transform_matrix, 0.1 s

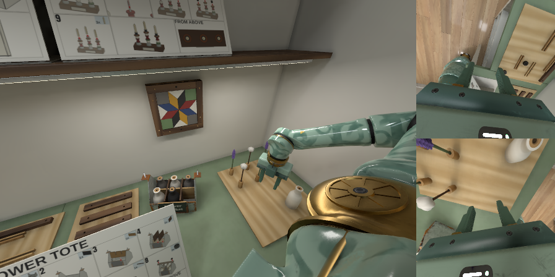R 241 -509 975, 1 -1 -100, -99 -17 -1, 49. L 450 477 1059, 0 0 -100, 96 -29 0, 50. Base. Head -42 34. Camera 110 -59 1462, 62 -55 -56, -67 -74 0
right matrix: 0.168 -0.986 0.008 0.241 -0.986 -0.168 -0.009 -0.509 0.010 -0.007 -1.000 0.975; gripper: 0.049
left matrix: 0.290 0.957 -0.001 0.450 0.957 -0.290 -0.004 0.477 -0.004 0.001 -1.000 1.059; gripper: 0.050
base: 0.000 0.000 0.000
head: -0.732 0.594

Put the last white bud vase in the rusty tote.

right matrix: 0.142 -0.990 0.008 0.207 -0.990 -0.142 -0.009 -0.550 0.010 -0.006 -1.000 0.968
left matrix: 0.290 0.957 -0.001 0.450 0.957 -0.290 -0.003 0.477 -0.003 0.000 -1.000 1.059
head: -0.729 0.594
